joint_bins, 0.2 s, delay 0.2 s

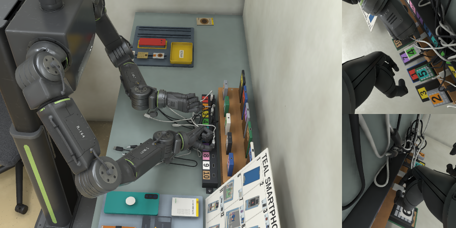R joints 40 38 -83 96 -47 -30 26, 550 -69 47, 94 -11 -34, 12 99 2, 1, tips 11 31 90, 15 51 91, 6 37 53, -9 36 47, -18 35 43. L joints 15 18 -64 109 -65 -68 4, 484 46 139, 79 60 -14, -61 77 -18, 13, tips 14 -22 90, 14 -57 91, 5 -36 62, -8 -34 56, -18 -33 50. Torso joints 791. Base. Camera 492 -991 1109, -7 70 -71, 99 11 0

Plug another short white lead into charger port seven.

128 128 128 129 129 127 127 0 123 111 139 124 146 141 128 128 128 128 128 128 128 128 128 128 128 128 129 128 128 128 40 128 128 128 128 128 128 128 128 128 128 128 128 128 128 128 128 128 128 128
